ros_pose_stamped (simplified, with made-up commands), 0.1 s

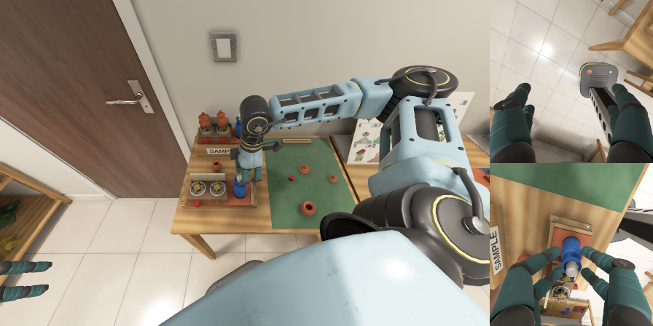R 370 -174 153, 1 9 -100, -97 23 1, 29, tips 19 -23 131, 19 22 131, -19 23 131, -19 -22 131. L 292 330 258, 0 0 -100, 0 -100 0, 112, tips 19 66 131, 19 -66 131, -19 -66 131, -19 66 131. Base. Head -28 53. Camera 118 -35 593, 53 -29 -80, -47 -88 0
right_pose: {position: {x: 0.3699, y: -0.1742, z: 0.1534}, orientation: {x: -0.621, y: 0.783, z: 0.031, w: 0.032}}
right_gripper: {position: 0.0287}
right_thumb: {thumb_x: 0.0187, thumb_y: -0.0230, thumb_z: 0.1308}
right_index: {index_x: 0.0186, index_y: 0.0219, index_z: 0.1308}
right_middle: {middle_x: -0.0186, middle_y: 0.0227, middle_z: 0.1309}
right_ring: {ring_x: -0.0186, ring_y: -0.0225, ring_z: 0.1310}
left_pose: {position: {x: 0.2918, y: 0.3304, z: 0.2584}, orientation: {x: 1.000, y: 0.000, z: -0.001, w: 0.000}}
left_gripper: {position: 0.1117}
left_thumb: {thumb_x: 0.0186, thumb_y: 0.0661, thumb_z: 0.1310}
left_index: {index_x: 0.0186, index_y: -0.0661, index_z: 0.1310}
left_middle: {middle_x: -0.0186, middle_y: -0.0661, middle_z: 0.1310}
left_ring: {ring_x: -0.0186, ring_y: 0.0661, ring_z: 0.1310}
base: {forward: 0.0000, left: 0.0000, turn_left: 0.000}
head: {pan: -0.491, tilt: 0.919}

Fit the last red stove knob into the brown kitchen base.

right_pose: {position: {x: 0.3712, y: -0.1888, z: 0.1761}, orientation: {x: -0.650, y: 0.759, z: 0.041, w: 0.027}}
right_gripper: {position: 0.0314}
right_thumb: {thumb_x: 0.0187, thumb_y: -0.0243, thumb_z: 0.1308}
right_index: {index_x: 0.0186, index_y: 0.0244, index_z: 0.1312}
right_middle: {middle_x: -0.0186, middle_y: 0.0245, middle_z: 0.1311}
right_ring: {ring_x: -0.0186, ring_y: -0.0244, ring_z: 0.1312}
left_pose: {position: {x: 0.2915, y: 0.3304, z: 0.2584}, orientation: {x: 1.000, y: 0.000, z: 0.000, w: 0.000}}
base: {forward: -0.0001, left: 0.0000, turn_left: 0.000}
